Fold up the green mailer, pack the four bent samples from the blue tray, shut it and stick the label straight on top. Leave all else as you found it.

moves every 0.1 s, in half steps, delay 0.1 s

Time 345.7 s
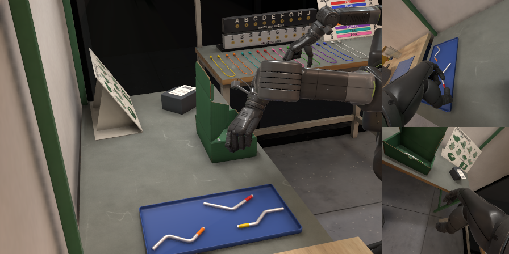C526 R601650681500600500400500505060t515509624i523584625m507584625r490540566l479539560e702606693 L526668544501600500569499572011t518472607i517434608m506457575r490459566l479461559e547592491

L429498401499484502500
L429500401500484500500
L429500401500484500500e531508446
L429498401499486502500
L428496403499486502500
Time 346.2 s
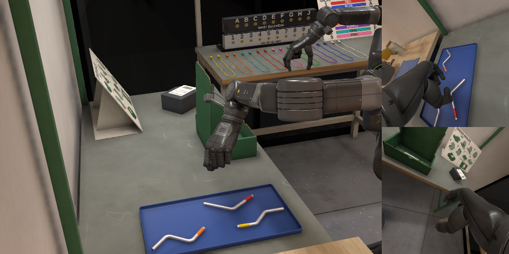C526 R601650681500600500400500505060t515509624i523584625m507584625r490540566l479539560e702606693 L509668519501600500559499581011t518472607i517434608m506457575r490459566l479461559e555596473

L428498403499484502500e517528468
L430502404499484502500
L430516404499484502500
L432528407499486502500
L432536409499486502500
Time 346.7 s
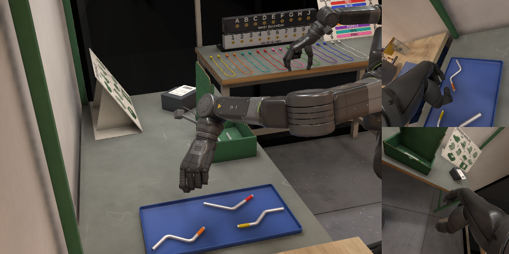C526 R601650680500600500400500505060t515509624i523584625m507584625r490540566l479539560e702605693 L491670496500600500548500588011t518472607i517434608m506457575r490459566l479461559e559601466

L437542416499486502500
L459568446
L483590479
L497572501
L500532504500500500500
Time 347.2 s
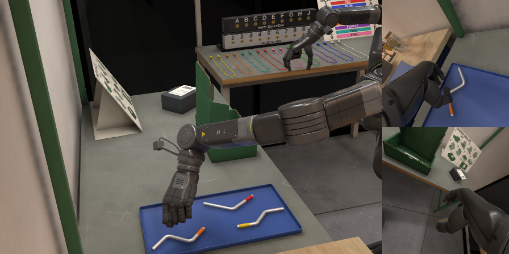C526 R601650680500600500400500505060t515509624i523584625m507584625r490540566l479539560e702606693 L481685481500600500542500591011t518472607i517434608m506457575r490459566l479461559e556608468

hold
hold
hold
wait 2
L498500504
hold
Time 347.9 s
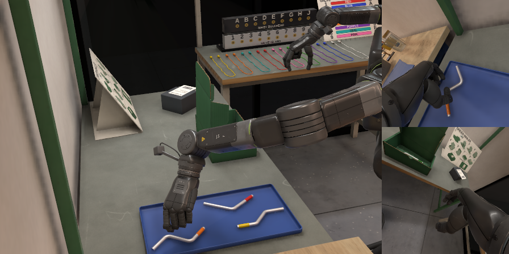C526 R601650680500600500400500505060t515509624i523584625m507584625r490540566l479539560e702606693 L481687482500600500542500591011t518472607i517434608m506457575r490459566l479461559e556609469

hold
hold
L504522500500498500500
L507544499502494501500
L507552499
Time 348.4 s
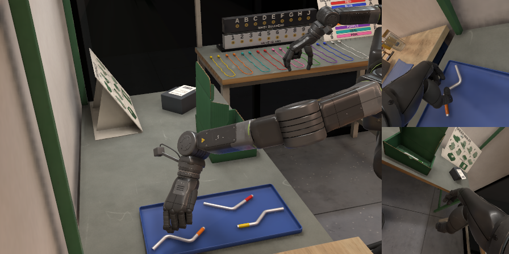C526 R601650680500600500400500505060t515509624i523584625m507584625r490540566l479539560e702606693 L481690482500600500541500591011t518472607i517434608m506457575r490459566l479461559e555610470

L503542499
L500536500
L500532500
hold
L502506501
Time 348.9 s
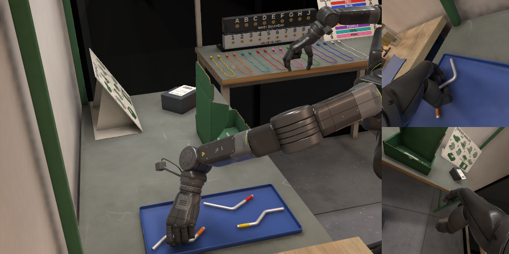C526 R601650680500600500400500505060t515509624i523584625m507584625r490540566l479539560e702606693 L482700482500600500539500592011t518472607i517434608m506457575r490459566l479461559e554614472

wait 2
L500500500
Lt500498499i500503500
Lt500496499i501505500
Lt500496500
Lt500497500i501505500
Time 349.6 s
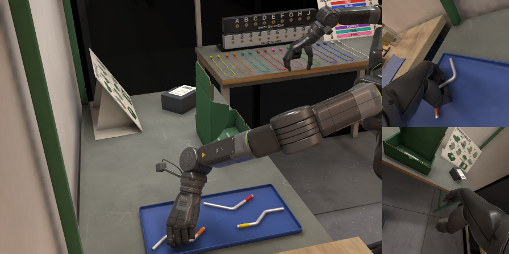C526 R601650681500600500400500505060t515509624i523584625m507584625r490540566l479539560e702606693 L482700482500600500539500592008t518470606i518437607m506457575r490459566l479461559e553615472

Lt500498500i500504500
Lt500498500i500504500
Lt500497500i500504500
Lt500497500i500504500
Lt500501500i500500501
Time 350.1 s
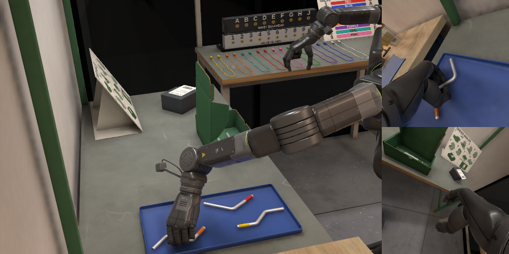C526 R601650680500600500400500505060t515509624i523584625m507584625r490540566l479539560e702606693 L482700482500600500539500592000t517465607i519444608m507457575r490459566l479461559e553615472

Lt501497498i501504498m500500498r500500499l500499499
L500502500t501492495i502508495m500500497r500500497l501500498
Lt501488493i502510493m500500497l501500497
Lt501490494m500500497r500500497l501500497
Lt501489495i502511494m500500497r500500497
L500502500m500500497r500500497l500500498
Lm500500497r500500497l500500498
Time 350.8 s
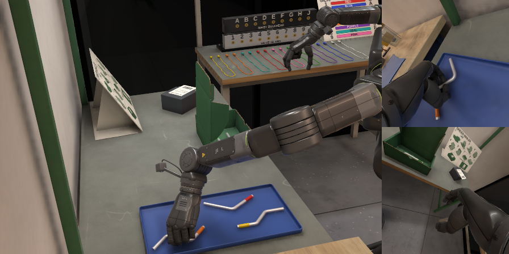C526 R601650681500600500400500505060t515509624i523584625m507584625r490540566l479539560e702606693 L482701482500600500539500592000t518464605i519445607m507457570r490459562l479461556e553615472

Lm500500497l500499498
Lm500500497r500499497l500499498
hold
Lm500500497l500499498
Lm500499498r499499499
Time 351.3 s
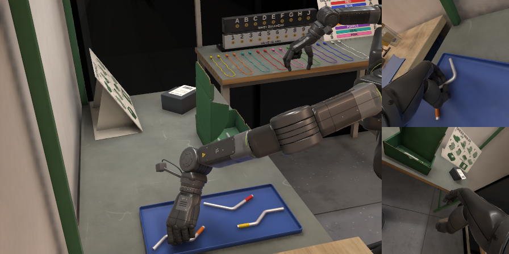C526 R601650681500600500400500505060t515509624i523584625m507584625r490540566l479539560e702606693 L482700482500600500539500592000t518464605i519445607m507456565r490459558l479460553e553615472

hold
hold
L500490500m500499499r500499499l500499500
L500480500
L500460500498498499500
L500444500
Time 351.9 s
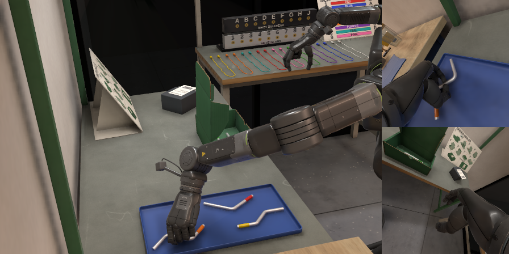C526 R601650680500600500400500505060t515509624i523584625m507584625r490540566l479539560e702606693 L482699482500600500539500592000t518464605i519445608m507455563r490457556l478458551e554614472

L500422500
L502412501
L507410510500506500500e516464479
L517418521500512500500
L533438544500522500500
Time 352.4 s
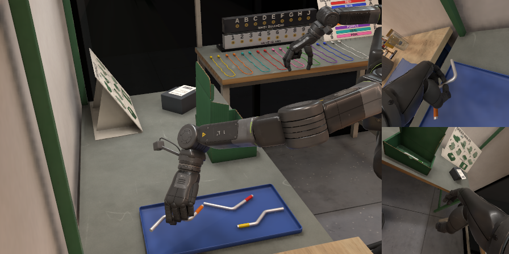C526 R601650680500600500400500505060t515509624i523584625m507584625r490540566l479539560e702605693 L482681482500600500539500592000t518464605i519445608m507455562r490457556l478458551e557608467

L548456564500532500500
L555466576500538500500
L559470578501540498500
L559478578501540498500
L559488578501542498500e510494492
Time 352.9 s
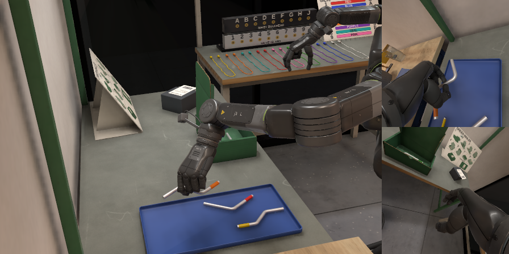C526 R601650680500600500400500505060t515509624i523584625m507584625r490540566l479539560e702605693 L493670497500600500562501579000t518464605i519445608m507455562r490457556l478458551e562605461

L557496577500540500500e503494497
L557500577500540500500e503494499
L559500578501540498500
L559502578501540498500
L556496579501540498500t501490496i502512492
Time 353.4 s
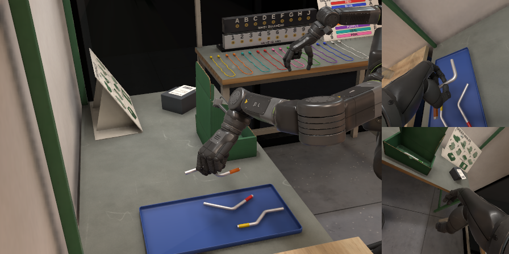C526 R601650680500600500400500505060t515509624i523584625m507584625r490540566l479539560e702606693 L508669516500600499585501553000t518464605i519445608m507455562r490457556l478458551e563604460

L556500579501540498500
L552500579500540500500e479488526
L549500580500540500500
L548500583501540498500
L548500582501540498500
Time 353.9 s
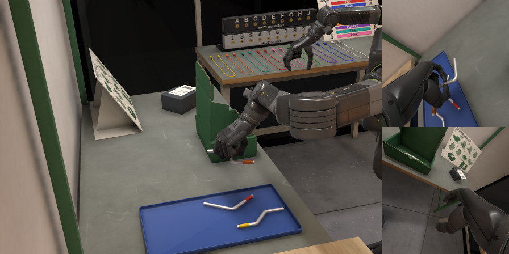C526 R601650681500600500400500505060t515509624i523584625m507584625r490540566l479539560e702606693 L521669535499600499598501522000t517464606i521445608m507455562r490457556l478458551e559602465

L548498582501540498500
L551500581500540500500e469488548
L554502580500540500500e469490554
L557504577500540500500e471490555
L563506573501540498500e473494554
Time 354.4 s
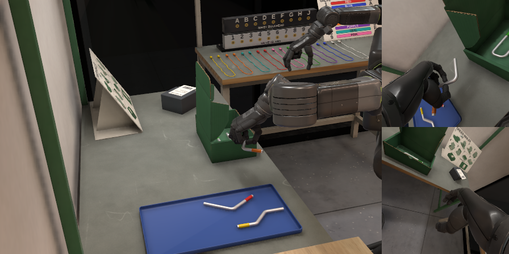C526 R601650681500600500400500505060t515509624i523584625m507584625r490540566l479539560e702606693 L534669556500600499599500488000t517464606i521445608m507455562r490457556l478458551e552600477

L566508572503540499500e474496556
L563506573503538499500
L553504577501534498500t503490495i500512491
L523504590500522500500
L491500601e478496606
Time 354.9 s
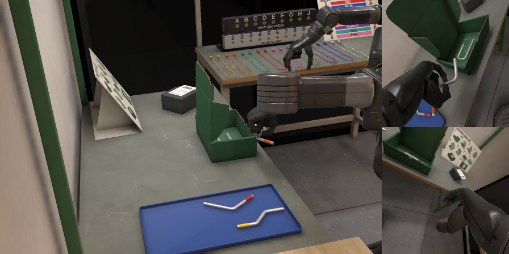C526 R601650681500600500400500505060t515509624i523584625m507584625r490540566l479539560e702606693 L549671574500600499590500457000t518464606i521445608m507455562r490457556l478458551e545599492

L473500611e481498608
L468498613e489498605
L470500609e495504601
L470498609e500508597
L470496609e506508597
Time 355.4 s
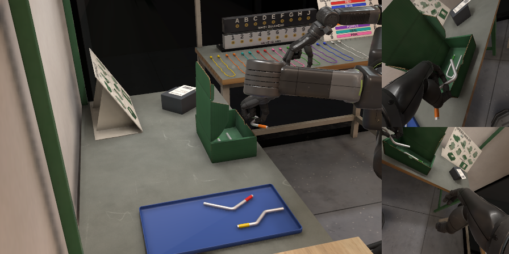C526 R601650681500600500400500505060t515509624i523584625m507584625r490540566l479539560e702606693 L544671601500600499588499453000t519464606i520445607m507455562r490457556l478458551e541599518

L473498602e511510591
L481498566
L492498527
hold
hold
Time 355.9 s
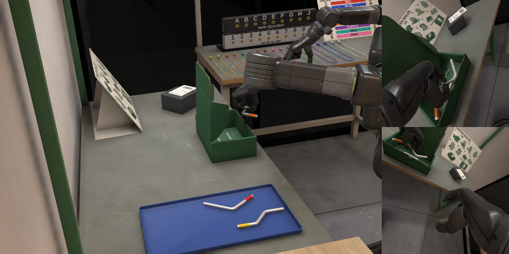C526 R601650681500600500400500505060t515509624i523584625m507584625r490540566l479539560e702606693 L539671621500600499588499453000t519464606i520445607m507455562r490457556l478458551e543601535

hold
hold
hold
L500498496
hold
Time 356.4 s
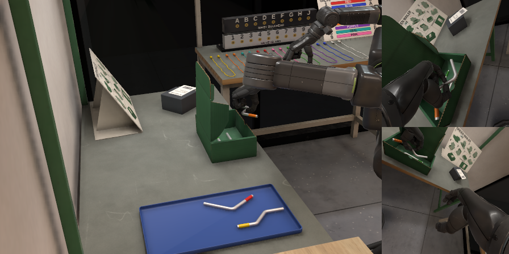C526 R601650681500600500400500505060t515509624i523584625m507584625r490540566l479539560e702606693 L539671621500600500588500453000t519464606i520445607m507455562r490457556l478458551e543601535

hold
hold
hold
L497496497
L494492493501502498500
hold
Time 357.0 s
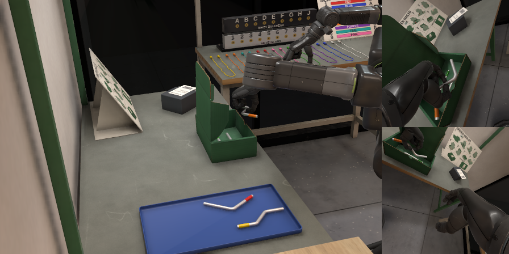C526 R601650681500600500400500505060t515509624i523584625m507584625r490540566l479539560e702606693 L539671620500600500588500453000t519464606i520445607m507455562r490457556l478458551e543601534

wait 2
Lt501490496
hold
L483506494
L452522489501502503500
L432542484
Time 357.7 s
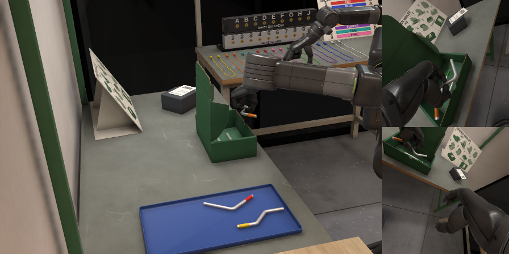C526 R601650681500600500400500505060t515509624i523584625m507584625r490540566l479539560e702606693 L538671620501600500588499452000t519464606i520445607m507455562r490457556l478458551e542601533

L434560485
L456570491e497540501
L478576494e499542506
L495572498e501540512
L501562498e502538510
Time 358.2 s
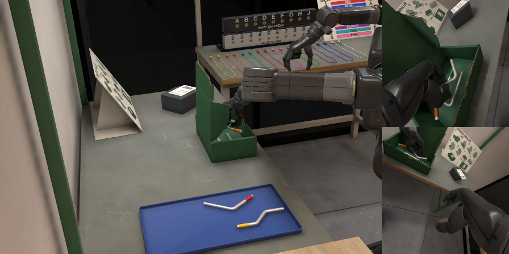C526 R601650681500600500400500505060t515509624i523584625m507584625r490540566l479539560e702606693 L525685617500600500587500451000t519464606i520445607m507455562r490457556l478458551e541610531

L503542499e502526505
L501522498e501514503
hold
hold
hold
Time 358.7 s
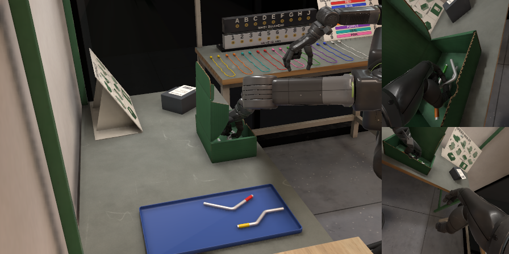C526 R601650681500600500400500505060t515509624i523584625m507584625r490540566l479539560e702606693 L525695618500600500587500451000t519464606i520445607m507455562r490457556l478458551e542616532

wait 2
L501500498
L501504498
L502508496
L502510496
L499510497
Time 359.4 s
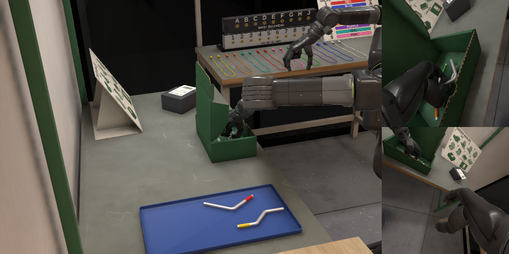C526 R601650681500600500400500505060t515509624i523584625m507584625r490540566l479539560e702606693 L525696617500600500587500451000t519464606i520445607m507455562r490457556l478458551e542616532

L499510497
L501508498501498498500
L502510496
L501498498500500500500
hold
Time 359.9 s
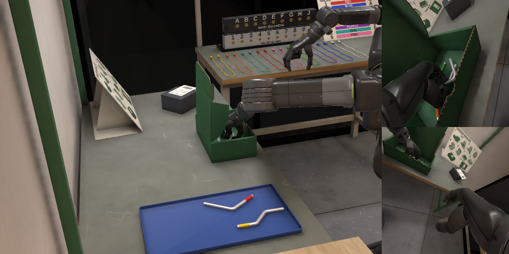C526 R601650681500600500400500505060t515509624i523584625m507584625r490540566l479539560e702606693 L525698617500600500588500452000t519464606i520446607m507455562r490457556l478458551e542618532

hold
hold
hold
hold
Lt501491497i502511492
